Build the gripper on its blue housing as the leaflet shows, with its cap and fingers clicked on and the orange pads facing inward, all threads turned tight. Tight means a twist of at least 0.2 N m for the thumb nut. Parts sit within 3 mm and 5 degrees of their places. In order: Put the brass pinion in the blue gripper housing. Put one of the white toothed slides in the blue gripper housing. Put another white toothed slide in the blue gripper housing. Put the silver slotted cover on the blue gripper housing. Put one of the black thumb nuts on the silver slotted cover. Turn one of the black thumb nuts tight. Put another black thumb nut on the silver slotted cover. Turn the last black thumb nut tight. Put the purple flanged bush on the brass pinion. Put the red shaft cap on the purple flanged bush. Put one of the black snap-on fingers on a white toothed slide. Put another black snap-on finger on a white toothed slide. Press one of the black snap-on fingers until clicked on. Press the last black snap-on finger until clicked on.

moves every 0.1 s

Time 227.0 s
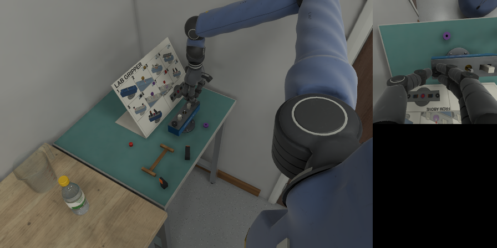C549 R508734501500600500432500426011t500482676i515512678m485518678e596594467

R498500499501551500500
R498499499500551501500e503515500
R498500499500550501500
R499500499501550500500e500513500
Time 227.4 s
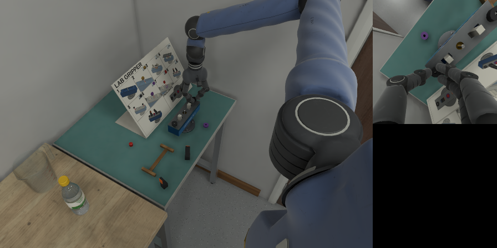C549 R508734500500600499400500492010t500481676i515511678m485517678e599599466

R499500499501551500500
R499500499500551500500e501515499
R499500499500551500500
R499500499501550500500e501514499
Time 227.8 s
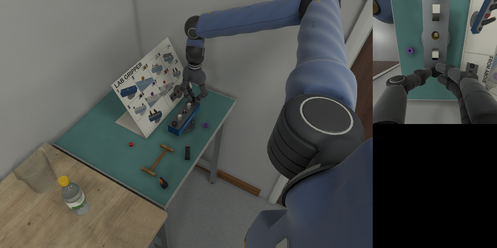C549 R508734500500600500416500554010t500481676i515511678m485517678e601604465

R500500498501551500500
R500500498500551500500e500516499
R499500498500546500500
R500500498500529500500
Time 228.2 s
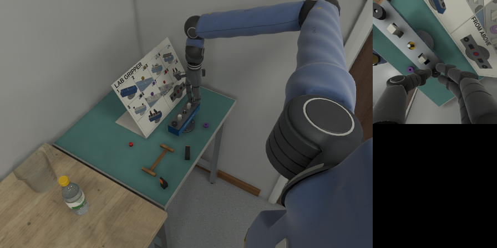C549 R507734500500600500482500598010t500482676i515511678m485518678e602610465

hold
hold
R501499498t500505499i500498500
R501494498t500502500i500499500m500498500
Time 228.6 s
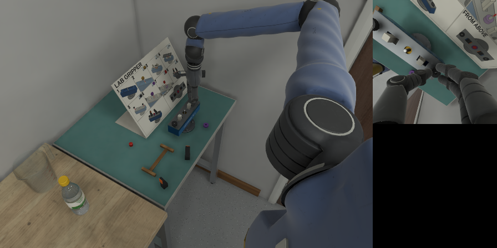C549 R507734500500600500490500600009t500483676i515511678m485518678e603610465

R501490498500499500500t500499500i500500499m500500499e496494502
R501492499500491500500t500497500i500502500m500502500e492485504
R500496498500482500500t500494500i500510500m500505500
R500498499500478500500
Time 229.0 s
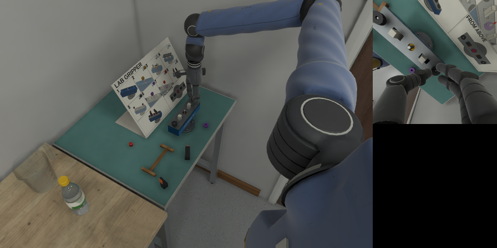C549 R507731500500600500477500597012t500481676i515513678m485519678e602605465

R501499499500478500500m500502500
R501499499500476500500
R501498499500467500500t500499500e493494503
R501498499500457500500t500499501i500501500
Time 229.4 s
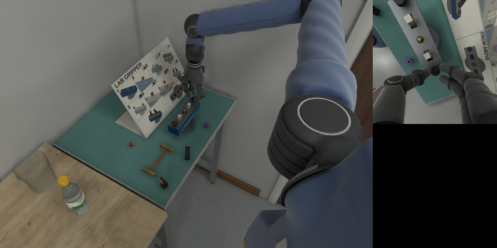C549 R508731500500600500441500581020t500478676i515520678m485521678e601602465

R501498500500451500500e493492503
R501499500500451500500
R501499500499451500500
R500498500500450500500e490489503
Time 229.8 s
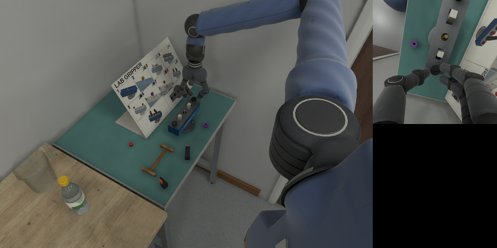C549 R508731500500600500402500521021t500477677i515521678m485521678e599597466

R500498500500450500500
R500498500500450500500e489491503
R500499500500450500500
R500499500500450500500e489491503
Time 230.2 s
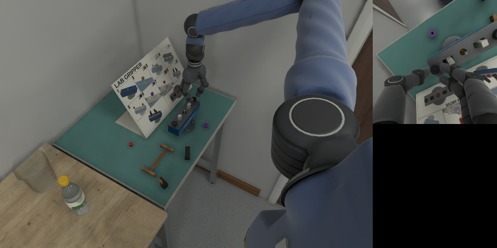C549 R508731501500600500415500448021t500477677i515521678m485521678e597592467

R500499500500451500500
R499498500500450500500e491492502
R499498499500450500500
R499498499500451500500e488494503
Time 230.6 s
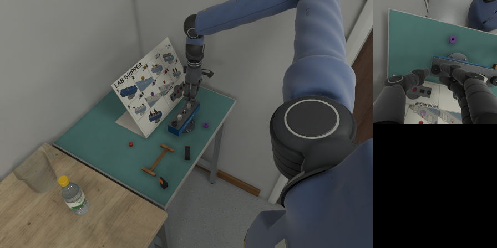C549 R507731501500600500472500404021t500477677i515521678m485521678e594587467

R499498499500450500500
R499499499500450500500e489491502
R500500498500450500500
R499498498500450500500e489495502
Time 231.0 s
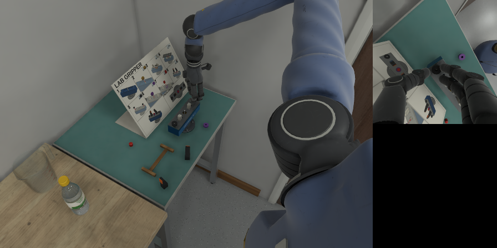C549 R507732501500600500537500407021t500477677i515521678m485521678e590583468

R500498498500451500500
R500498498500450500500
R500499498500450500500e489494502
R500498498500451501500
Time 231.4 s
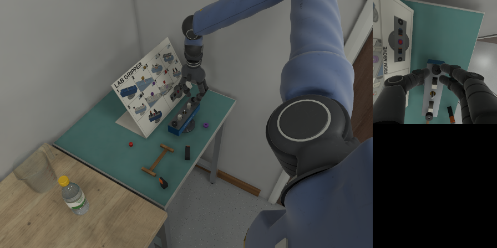C549 R506731501501600500590499457021t500477677i515521678m485521678e587579468

R500498498500451501500e491495501
R502499497500450500500
R501498497500450500500e490494501
R501498498500450500500
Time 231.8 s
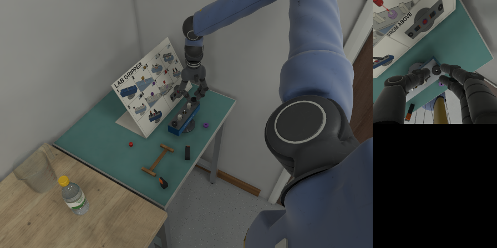C549 R506732500500600500596500529021t500477677i515521678m485521678e585574468

R500498498500451500500e490494501
R501499498500458500500
R501499498500477500500
R501498499500493500500
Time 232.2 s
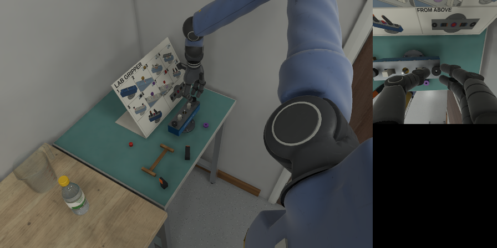C549 R506732500500600500558500581021t500477677i515521678m485521678e582571468

R501498499
hold
hold
R500504499t500503500i500497500m500498500
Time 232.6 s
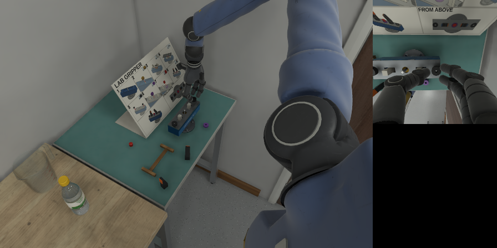C549 R507732500500600500557500582021t500478677i515521678m485521678e582571468

R500509499500504500500t500506500i500495500m500496500
R500507499500521500500i500495500e497512503
R500501499500539500500t500506500i500495500m500501500e503513502
R500499499500549500500t500502499i500499500m500499500
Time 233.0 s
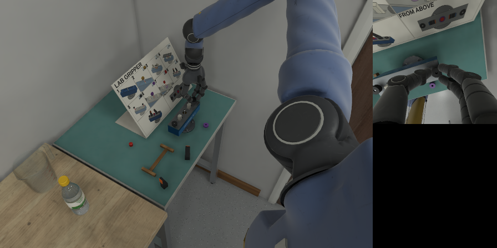C549 R506734500500600500584500555013t500483677i515516678m485520678e583574468

R499499500500551500500t500504498i500498499m500496499
R500499500501550500500t500506497i500496498m500493498e502515502
R501499499501549500500t500507497i500495498m500491497
R500499499500550501500i500495498
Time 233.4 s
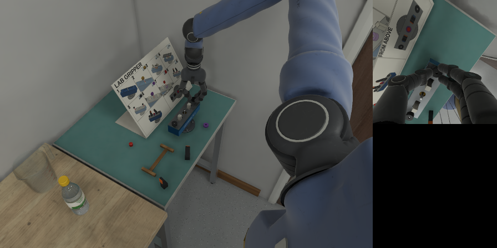C549 R507734501500600500598500483011t500484676i515516678m485519678e586578468

R500499499500550500500e503512501
R500499498500550500500
R500499498500550500500t500504499i500498500m500495499e503513501
R500499498500549500500m500496499
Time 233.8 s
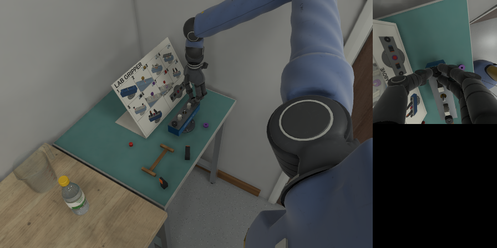C549 R507734501500600500560500420011t500483676i515516678m485518678e589582468

R500499498500550500500e503513501
R500499498500550500500
R499499498500550500500e503515501
R499499498500550500500
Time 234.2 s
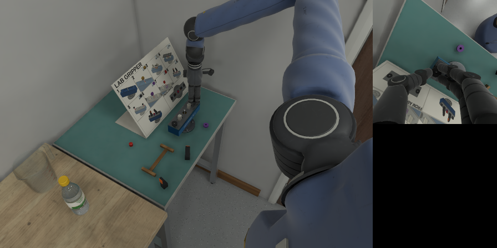C549 R508734501500600500490500401011t500483677i515515678m485517678e592587468

R499499498500550501500
R499499498500549500500e503511500
R499499498500550500500
R498499498501550500500e502515501
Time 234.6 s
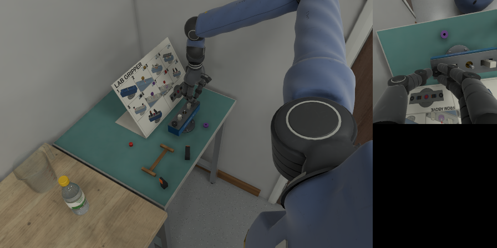C549 R508734501500600500426500433010t500483677i515515678m485517677e595591467

R498499497501550500500
R498500497500551501500e500514500
R499501497500551501500t500505498i500498499
R499501497500550500500e503516501
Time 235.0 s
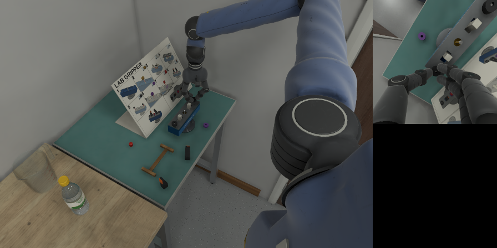C549 R508734501500600500400500502008t500484676i515514677m485515677e598596467

R499501497500550500500
R498501497500550500500e499513500
R498501497500550500500
R498500497500549500500e501515499
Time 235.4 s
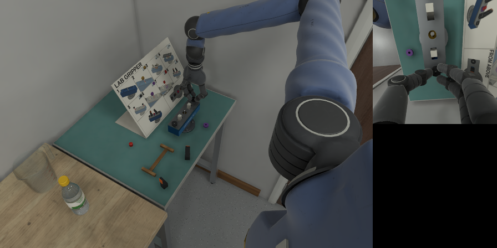C549 R508734500500600500428500569008t500484676i515514677m485515677e600601466

R497500498501550501500
R497500498501550500500e500517499
R497500498500545500500
R498501499500528501500
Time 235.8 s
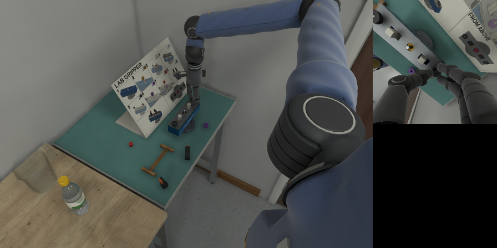C549 R507734500500600500488500599007t500485676i515514677m485515677e601607465

R499501499
hold
hold
R499495499t500502500
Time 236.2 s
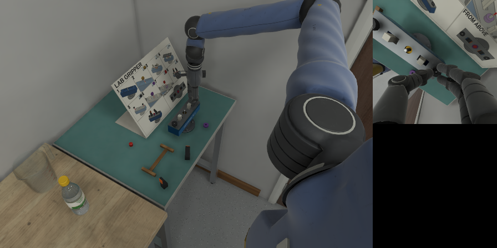C549 R507734500500600500491500600007t500485676i515514677m485516677e602607465

R499490499500496500500t500501500i500499500m500499500
R500491499500479500500t500498500i500501500m500501500
R501495499500460500500t500493500i500505500m500505500e494493503
R502498499500451500500t500492501i500507501m500505501e493490503
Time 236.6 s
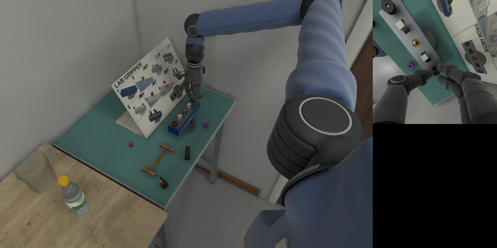C549 R507732500500600500453500588011t500483676i515515677m485518677e602604465

R502499499500450500500e493491503
R501498500500451500500i500504501m500502501
R501499500500450500500t500498500e490488503
R500498500500450500500e490489503
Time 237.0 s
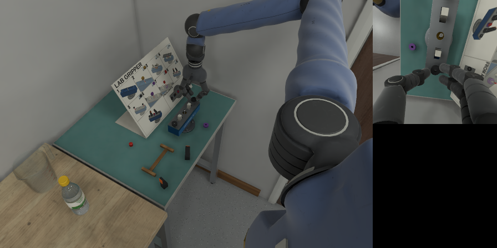C549 R508731500500600500406500534019t500478676i515520678m485520678e601599466

R500499500500449500500t500499500i500501500
R500499500500450500500e490492503
R501498500500450500500
R500498500500450500500
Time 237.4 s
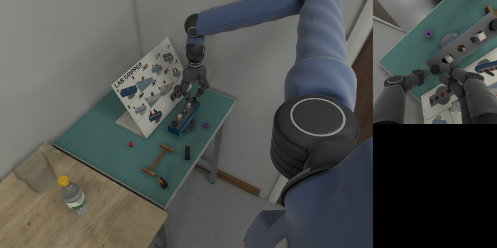C549 R508731501500600500405500469020t500478676i515521678m485520678e598594466

R500499500500450500500e489490503
R499499500500450500500
R499498500500450500500e488491503
R499498499500451500500e488494503
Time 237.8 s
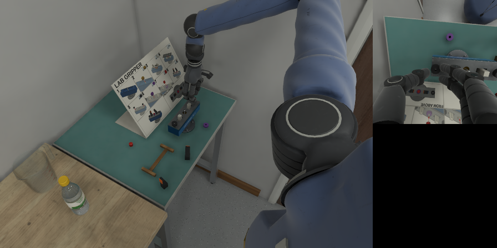C549 R507731501500600500460500409020t500478676i515521678m485520678e595589467

R499499499500450500500
R500499499500450500500e490491502
R499498499500450500500
R499498498500451500500e490493502
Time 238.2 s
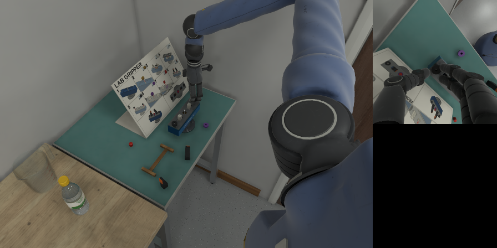C549 R507731501500600500532499405020t500478676i515521678m485520678e592585468

R499498498500450500500
R500499498500450500500e489494502
R500499498500451500500
R499498498500450501500
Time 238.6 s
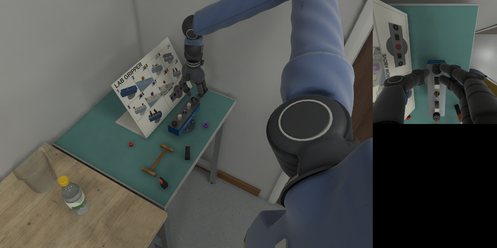C549 R506732501500600500588500453020t500478676i515521678m485520678e589581468

R501498498500450500500e491492501
R500498498500450500500
R501499497500450500500e489496502
R501499497500449500500
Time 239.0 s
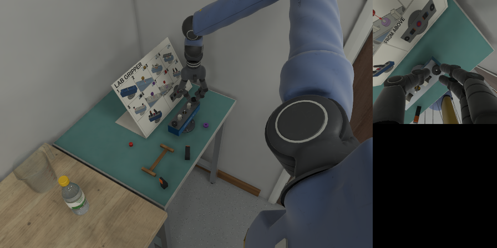C549 R506731500500600500597500526020t500478676i515521678m485520678e586576468

R501498498500450500500
R502498498500451500500e490495501
R501498498499455500500
R501499498499473500500
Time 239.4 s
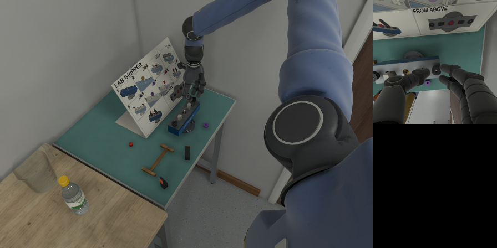C549 R507731500501600500559500580020t500478676i515521678m485520678e583572468

hold
hold
hold
R501504499t500504500i500496500m500495500
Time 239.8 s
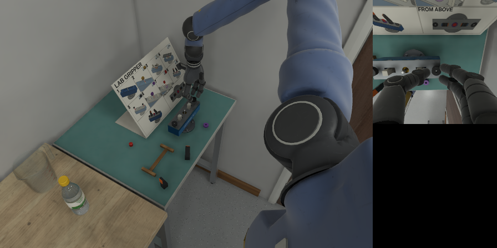C549 R507732500500600500557500582020t500478676i515521678m485520678e582572468

R501509499501503500500
R500507499501520500500t500505500i500496500e496512503
R500501499500539500500t500504500i500495500m500500501e502514502
R499499499500549501500t500499500
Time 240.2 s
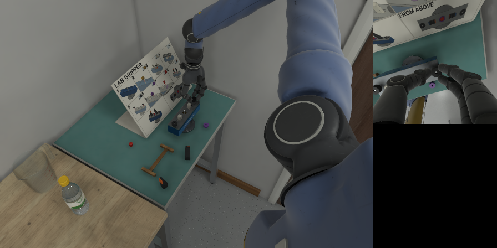C549 R507734500501600500578500562013t500482677i515517678m485518678e583575468

R499500500501551501500t500499500i500499500
R500500500500551500500t500503499i500499499m500495498e503515502
R499500499500550500500t500506498i500497498
R499500499500551500500m500494498
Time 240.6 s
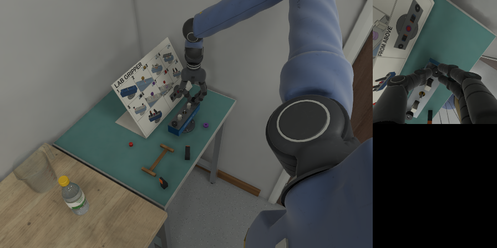C549 R507734501500600500599500484012t500483676i515516678m485519679e586579468

R500499499501551500500i500496499e503511501
R500499499501551500500
R500499499500550500500i500497499e504514501
R500499499500551501500
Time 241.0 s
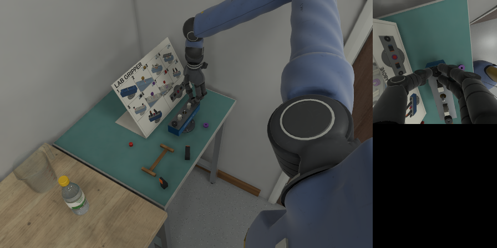C549 R507734501500600500561500420011t500483676i515516678m485518678e589583468

R500499499500551501500
R500499498500550500500e501513501
R499499498500550500500
R499499498500550500500e501513501
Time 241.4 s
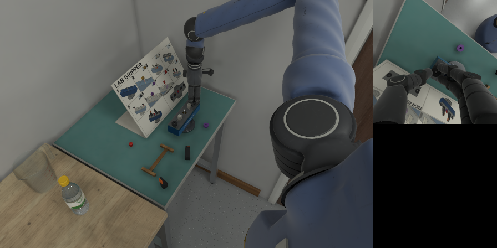C549 R508734501500600500490500400011t500483676i515515677m485517678e592587468

R500499498500551500500
R500499498500550500500e503513500
R499499498500551500500
R499499498500551500500e504516500
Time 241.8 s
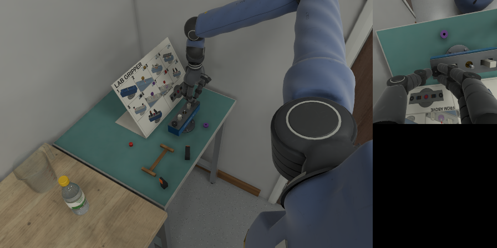C549 R508734501500600500425500433011t500482676i515515677m485517678e595591467

R499499498501550500500
R499500498501550500500
R499499497500550500500e502513501
R499499497500550501500m500498499
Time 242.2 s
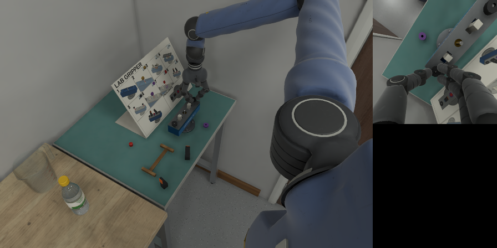C549 R508734500500600500400500492011t500482676i515514677m485516678e598596467

R499500498500551501500e502514501
R499500498500551500500e500516500
R498499497500551500500
R498500497500551500500t500505498e501515499
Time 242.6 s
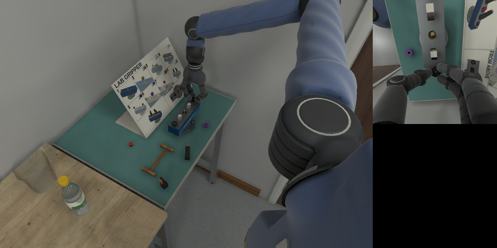C549 R508734500500600500427500569010t500482676i515514677m485516678e600601466

R498500498501551500500
R498499498501551500500e499514500
R498499498500545500500
R498499499500528500500
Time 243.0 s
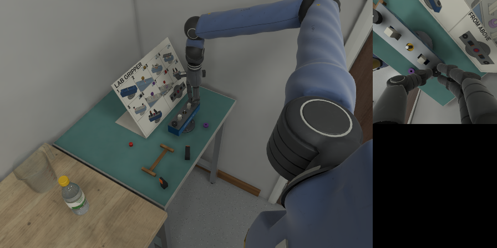C549 R507734500500600500487500599009t500483676i515514677m485517678e602607465

R499499499500510500500i500499500
hold
hold
R499494499t500503499
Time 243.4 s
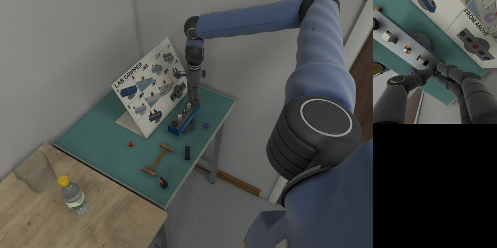C549 R507734500500600500491500600009t500484676i515514677m485517678e601607465

R499489499500497501500t500501500i500499500m500499500e500501500
R500491499500479500500t500497500i500502500m500502500e499499500
R502495499500461500500t500493501i500506500m500505500e495493502
R502498499500452500500i500507501e493488503
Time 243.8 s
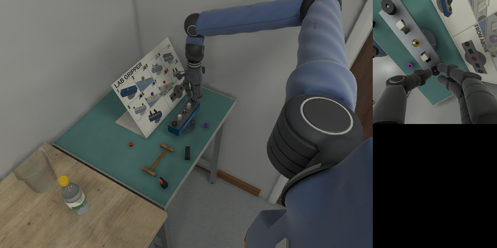C549 R507731500500600500454500589014t500481675i515516677m485518678e602605465

R502499499500450500500t500495501
R501499499500449500500m500502501e492489503
R501498500500449500500
R501498500500450500500i500501500e492490503
